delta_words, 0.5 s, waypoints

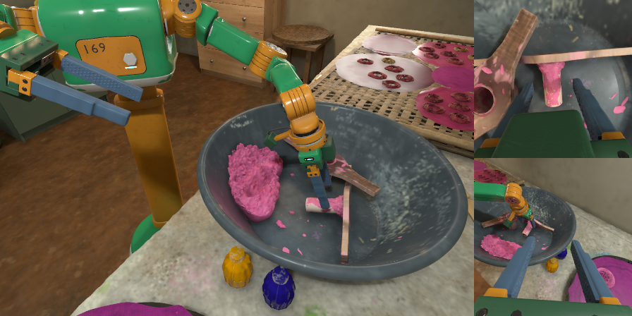R -142 167 321, 88 47 1, 3 -4 -100, 54. L 187 458 446, 36 93 -8, -30 4 -95, 59. Camera 537, -1 63 78, 100 2 0

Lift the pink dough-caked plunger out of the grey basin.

R right 0 L right 18 down 46 tipaway 1 cw 1
